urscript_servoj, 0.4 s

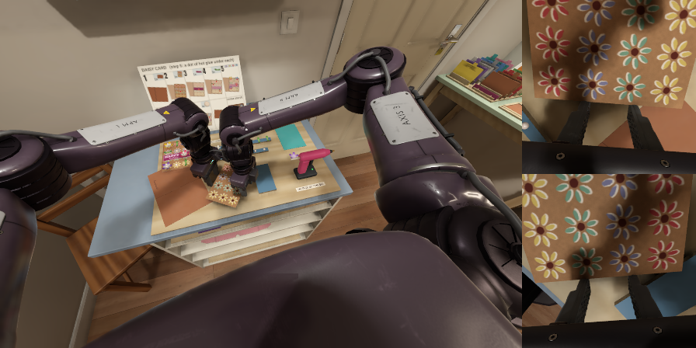R joints 98 27 -113 102 -71 3 115, 444 -106 43, -2 -3 -100, 76 -65 1, 44. L joints 93 4 -110 68 -72 11 24, 532 -1 43, -1 -1 -100, -76 65 0, 44. Torso joints 698. Base. Head -23 55. Camera 123 -29 598, 53 -22 -82, -38 -92 0
servoj([1.7098, 0.4738, -1.9798, 1.7870, -1.2405, 0.0524, 2.0049]) # right
rq_move(152) # right
servoj([1.6227, 0.0783, -1.9141, 1.1923, -1.2611, 0.1836, 0.4255]) # left
rq_move(152) # left
set_torso([0.698])
set_base([0.000, 0.000, 0.0000])
set_head([-0.3948, 0.9592])

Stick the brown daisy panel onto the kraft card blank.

servoj([1.6896, 0.2789, -1.9395, 1.7074, -1.2264, 0.0595, 2.3661]) # right
rq_move(153) # right
servoj([1.6678, 0.1835, -1.9773, 1.2621, -1.2208, 0.2022, 0.1521]) # left
rq_move(153) # left
set_base([0.000, 0.000, 0.0004])
